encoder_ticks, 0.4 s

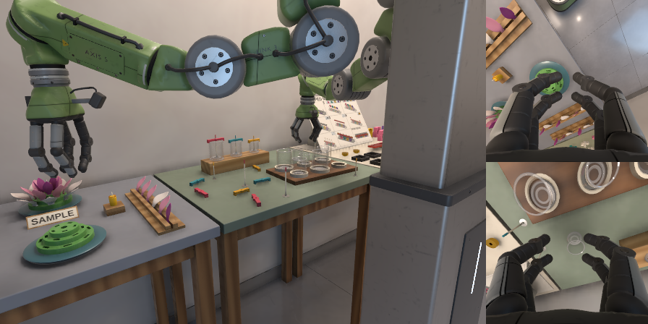R joints 21 19 36 46 139 119 51, 586 -396 907, 8 -4 -100, 38 92 0, 51, tips 19 -33 147, 18 34 146, -18 33 146, -18 -33 146. L joints 53 -24 92 45 120 148 30, 320 513 1007, 0 0 -100, -80 60 0, 16, tips 18 16 146, 18 -16 146, -18 -16 146, -18 16 146. Torso joints 771. Base. Camera -314 540 1149, 80 -54 -26, -56 -82 -4
2291,2265,2463,2571,3635,3399,2625,51,19,-33,147,18,34,146,-18,33,146,-18,-33,146,2651,1770,3099,2556,3409,3732,2387,16,18,16,146,18,-16,146,-18,-16,146,-18,16,146,771,0,0,2048

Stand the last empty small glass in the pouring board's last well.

2270,2350,2349,2534,3720,3243,2699,51,19,-33,147,18,34,146,-18,33,146,-18,-33,146,2652,1768,3101,2557,3410,3733,2385,16,18,16,146,18,-16,146,-18,-16,146,-18,16,146,771,0,0,2048
